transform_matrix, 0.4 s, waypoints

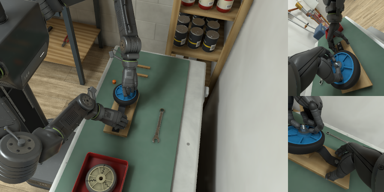R 454 -52 47, 1 37 -93, 100 -1 1, 65, tips 13 1 105, 18 78 105, 4 78 105, -11 79 102, -23 80 90. L 470 58 96, 0 2 -100, -20 98 2, 11, tips 14 -22 90, 15 -56 91, 6 -36 61, -8 -34 51, -18 -34 46. Base. Camera 637 -547 886, -9 60 -79, 98 21 5
right matrix: 0.008 1.000 0.009 0.454 0.930 -0.011 0.366 -0.052 0.367 0.006 -0.930 0.047; gripper: 0.065; thumb: 0.013 0.001 0.105; index: 0.018 0.078 0.105; middle: 0.004 0.078 0.105; ring: -0.011 0.079 0.102; little: -0.023 0.080 0.090
left matrix: -0.979 -0.204 0.005 0.470 -0.203 0.979 0.022 0.058 -0.009 0.021 -1.000 0.096; gripper: 0.011; thumb: 0.014 -0.022 0.090; index: 0.015 -0.056 0.091; middle: 0.006 -0.036 0.061; ring: -0.008 -0.034 0.051; little: -0.018 -0.034 0.046
base: 0.000 0.000 0.000

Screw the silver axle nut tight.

right matrix: 0.020 1.000 -0.012 0.454 0.927 -0.014 0.374 -0.053 0.374 -0.019 -0.927 0.041; middle: 0.003 0.079 0.105; ring: -0.014 0.078 0.103
left matrix: -0.835 -0.550 -0.007 0.469 -0.550 0.835 0.005 0.058 0.003 0.008 -1.000 0.098; index: 0.015 -0.056 0.092; middle: 0.006 -0.036 0.062; ring: -0.008 -0.034 0.054; little: -0.018 -0.033 0.048
